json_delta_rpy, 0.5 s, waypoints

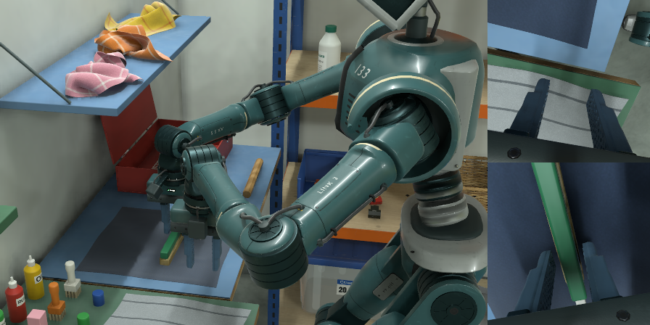R 501 22 34, 1 0 -100, 100 0 1, 29. L 394 212 81, 1 0 -100, -100 1 -1, 39. Base. Camera 127 1272 799, 16 -89 -42, -98 -18 0

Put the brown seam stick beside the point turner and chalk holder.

{"right": {"position": {"x": -1.0, "y": -2.8, "z": 22.2}}, "left": {"position": {"x": 0.2, "y": 0.1, "z": 0.0}}, "base": {"forward": 0.3, "left": 0.1, "turn_left": 0.0}}
